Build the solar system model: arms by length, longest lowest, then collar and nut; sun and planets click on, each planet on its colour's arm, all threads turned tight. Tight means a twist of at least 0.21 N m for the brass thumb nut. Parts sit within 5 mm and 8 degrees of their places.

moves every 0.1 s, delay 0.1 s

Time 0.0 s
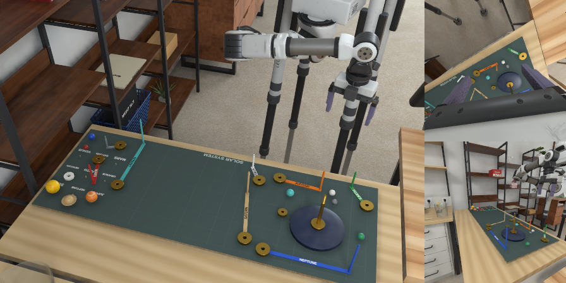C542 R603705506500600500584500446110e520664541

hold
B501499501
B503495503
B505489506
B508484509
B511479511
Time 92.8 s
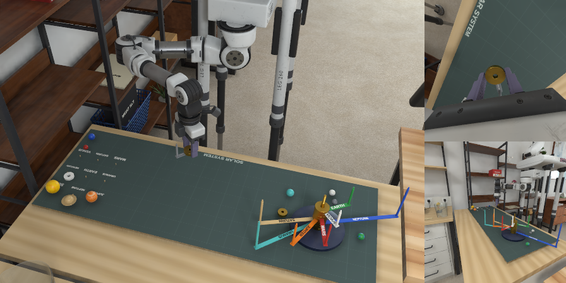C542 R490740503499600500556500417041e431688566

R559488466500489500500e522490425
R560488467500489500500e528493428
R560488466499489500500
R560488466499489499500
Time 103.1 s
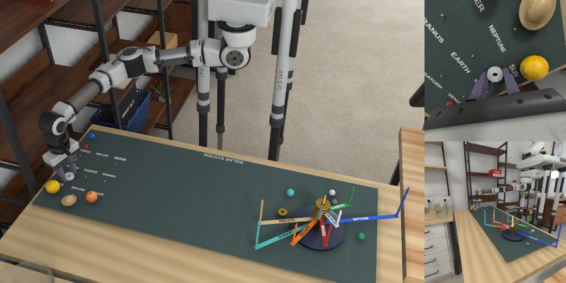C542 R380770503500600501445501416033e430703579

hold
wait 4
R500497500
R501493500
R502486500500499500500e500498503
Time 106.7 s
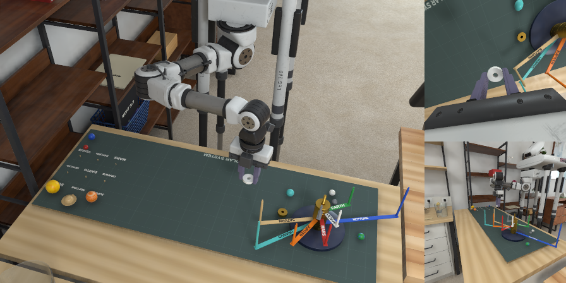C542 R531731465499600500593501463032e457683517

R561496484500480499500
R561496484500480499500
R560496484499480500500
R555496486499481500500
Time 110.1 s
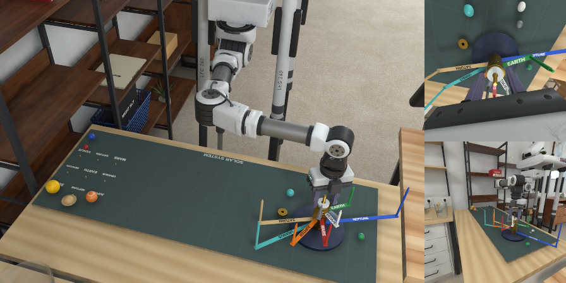C542 R581742453499600499598501520046e500687494

R500494500
R500487500
R499479501500499500497
R496471502500498500500
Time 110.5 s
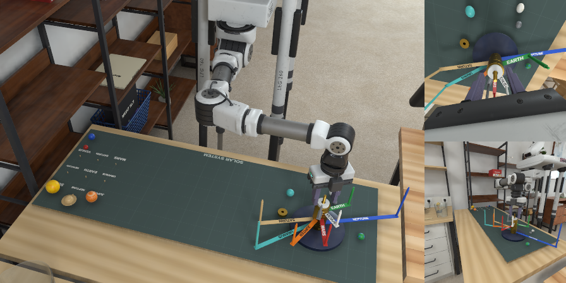C542 R581738453499600499598501520046e500686494

R491468505500495500500
R484477509500490500500
R477493512500486500500
R471514515501483501500
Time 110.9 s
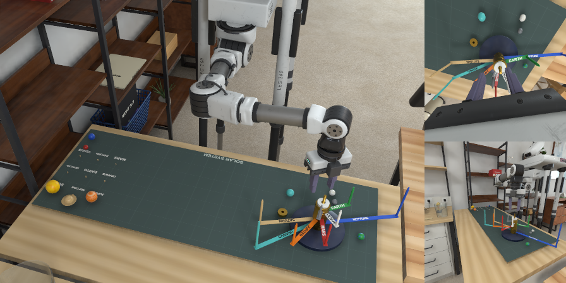C542 R577728456500600499595501531043e496681495

R467531517501480501500
R467544517501480500500
R470550516500482500500
R477550513500486500500
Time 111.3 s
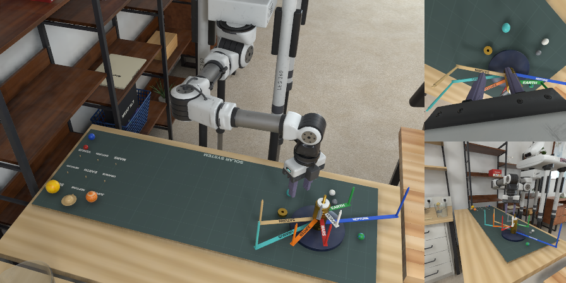C542 R563741463500600499583501555043e482687500

R484545509500489500500
R490535506501493500500
R494526503
R497516501500499500500
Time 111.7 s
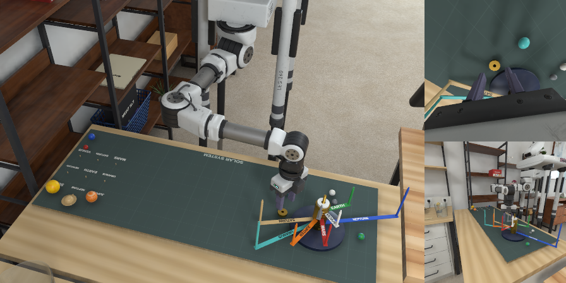C542 R557759466500600500575500567043e474697504

R500509500
R500504500
hold
R500500500
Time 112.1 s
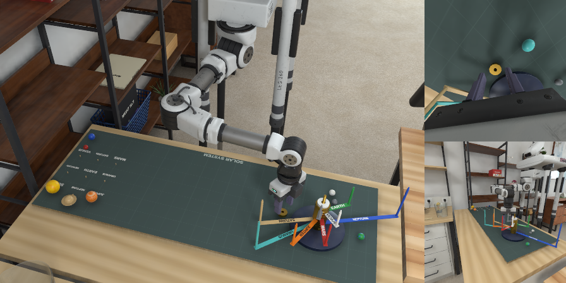C542 R557762466500600500574500567043e474698505

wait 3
R500504500
R500508500
R500512500e502510500
R500513500
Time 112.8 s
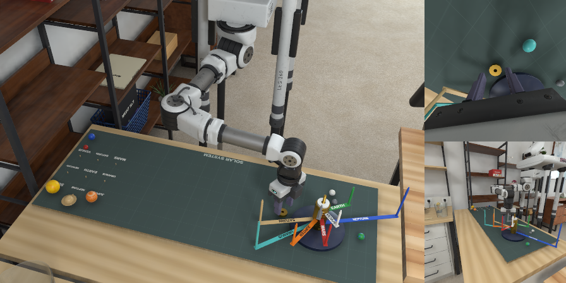C542 R557763466500600500574500567043e474699505

R500513500
R500511500
R500508500
R500505500
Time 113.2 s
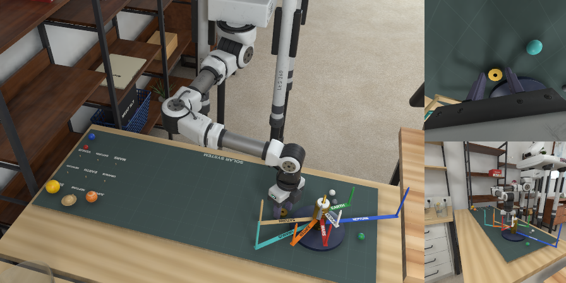C542 R557769466500600500574500567043e474703505

hold
hold
R500500500500500500460
R500500500500500500460
R500500500500500500460
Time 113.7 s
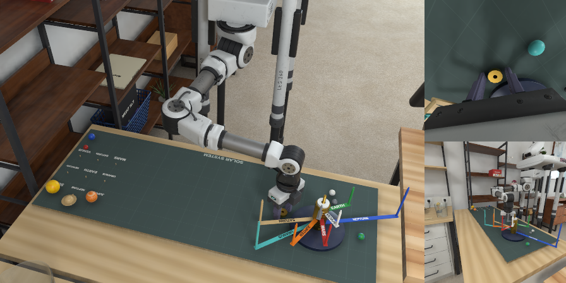C542 R557770466500600500574500567043e474703505

R500500500500500500464
hold
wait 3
R500497500
R500494500
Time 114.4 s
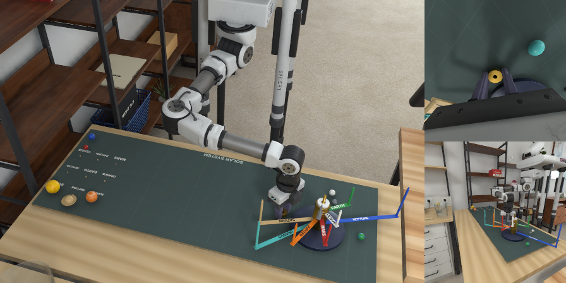C542 R557770466500600500574500567028e474703505

R500487500
R501480499
R503469498500501500500
R507459497500502500500
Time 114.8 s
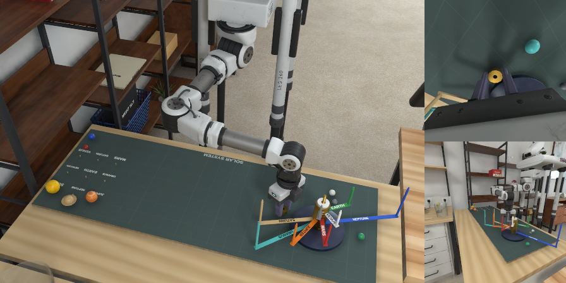C542 R557765466500600500574500567028e474701505

R514450493500504500500
R521445489500507500500
R529446485500509500500
R534451482500510500500
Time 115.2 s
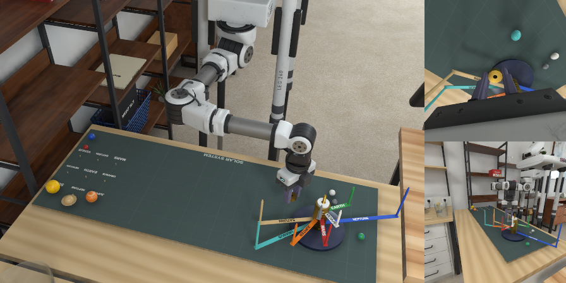C542 R564742463500600499579501561028e482687500

R535461482500510500500e540481486
R532472483500510500500e537487489
R525485486500508500500e530492492
R519494490500506500500e521497495
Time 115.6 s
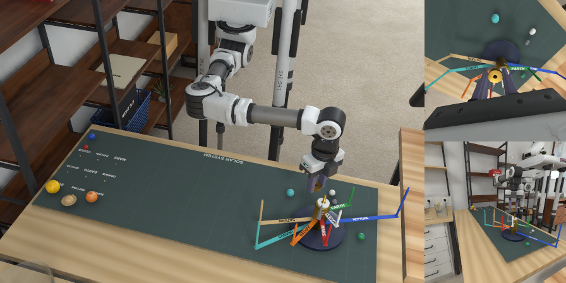C542 R577728455499600500587501549028e498681495

R511501494
R505504497499501500500
hold
hold
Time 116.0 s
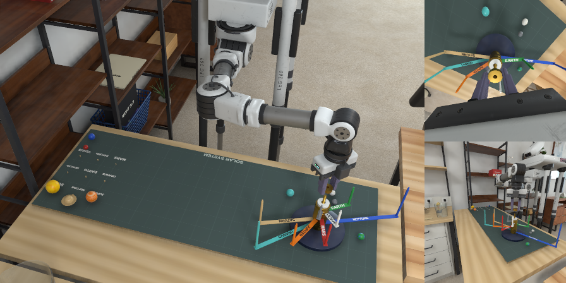C542 R581728453499600500589501545028e501681494

hold
R499506500
R499512500
R500513500
